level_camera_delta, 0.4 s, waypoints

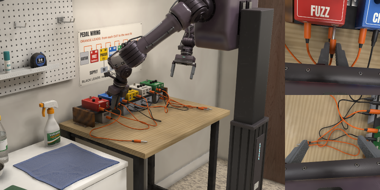R 228 558 2281, -22 88 -42, -88 0 47, 110. L -141 642 1972, -24 95 20, 63 0 78, 13. Base. Camera 741, 0 28 96, 100 -1 0

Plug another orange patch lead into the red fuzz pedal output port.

R500500500 L485499513500500500488 B500500500
